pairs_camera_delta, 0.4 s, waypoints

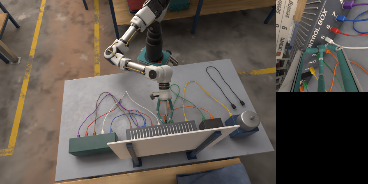R 156 182 1005, 6 98 17, 3 -17 99, 4, tips 0 9 193, -1 -10 195, -5 -1 199. Base. Camera 1039, -6 -49 -87

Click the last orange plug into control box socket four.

position x=+2 y=+2 z=+3 rotation rx=+0.2 ry=+0.2 rz=-0.1 grip=+4 thumb thumb_x=+0 thumb_y=-23 thumb_z=+6 index index_x=+14 index_y=+14 index_z=+3 middle middle_x=-7 middle_y=+8 middle_z=+0 | base forward=+0 left=+0 turn_left=+0.0
